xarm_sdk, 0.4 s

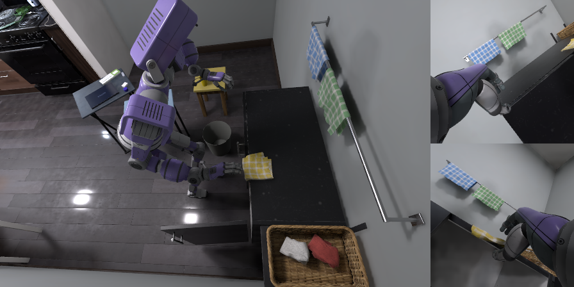R 392 -227 801, 91 2 -41, 41 1 91, 50, tips 15 14 124, 21 79 125, 4 79 125, -12 80 121. L 350 268 878, 57 -18 -80, -76 24 -60, 36, tips 15 -21 124, 21 -72 125, 4 -72 125, -12 -73 122. Base. Camera 439 -645 1750, -15 52 -84, 99 4 -15
right.set_servo_cartesian([391.9, -226.8, 801.4, 114.1, 0.0, 91.3])
right.set_gripper_position(442)
right.move_thumb(15.1, 14.4, 124.0)
right.move_index(20.7, 79.4, 125.1)
right.move_middle(4.0, 79.4, 125.5)
right.move_ring(-12.5, 79.8, 121.4)
left.set_servo_cartesian([350.1, 268.4, 878.2, -142.9, -0.1, -107.5])
left.set_gripper_position(321)
left.move_thumb(15.1, -21.0, 124.3)
left.move_index(20.9, -72.3, 125.0)
left.move_middle(3.8, -72.1, 125.2)
left.move_ring(-12.3, -72.8, 121.7)
base.move(0.0, 0.0, 0.0)

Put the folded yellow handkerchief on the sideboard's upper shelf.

right.set_servo_cartesian([412.3, -226.1, 801.3, 114.0, 0.0, 96.5])
right.set_gripper_position(444)
right.move_thumb(15.2, 14.2, 124.0)
right.move_index(20.7, 79.5, 125.1)
right.move_middle(4.1, 79.4, 125.4)
right.move_ring(-12.4, 79.5, 121.3)
left.set_servo_cartesian([350.2, 268.3, 878.2, -142.9, -0.1, -107.5])
left.set_gripper_position(324)
left.move_thumb(15.0, -20.7, 124.3)
left.move_index(21.2, -72.3, 125.6)
left.move_middle(4.0, -71.9, 125.1)
left.move_ring(-12.3, -73.0, 121.9)
base.move(0.1, -0.1, 0.0)
